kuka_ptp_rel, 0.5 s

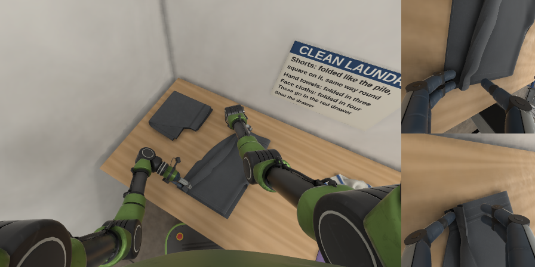R joints -2 27 43 -8 -49 132, 633 -296 837, -6 -60 -80, -67 -57 48, 46, tips 0 -32 145, 12 30 147, -12 31 146. L joints -2 1 69 62 -109 56, 350 49 837, -24 -48 -84, -49 -69 53, 46, tips 0 32 145, 12 -31 146, -12 -30 147. Torso joints 771. Base. Head -5 60. Camera 101 -6 1760, 50 -4 -87, -9 -100 0

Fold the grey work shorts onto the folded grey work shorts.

R: PTP_REL {A1 3.39, A2 -3.98, A3 8.92, A4 11.87, A5 -2.61, A6 -8.97}
R: GRIP(59.9)
R: SET_thumb({thumb_x 0.0, thumb_y -6.9, thumb_z -0.3})
R: SET_index({index_x 0.0, index_y 7.1, index_z -0.1})
R: SET_middle({middle_x 0.0, middle_y 7.1, middle_z 0.1})
L: PTP_REL {A1 -3.96, A2 -2.91, A3 8.10, A4 -4.44, A5 3.80, A6 5.08}
L: GRIP(59.6)
L: SET_thumb({thumb_x 0.0, thumb_y 6.9, thumb_z 0.5})
L: SET_index({index_x 0.0, index_y -6.8, index_z 0.6})
L: SET_middle({middle_x 0.0, middle_y -7.6, middle_z 0.3})
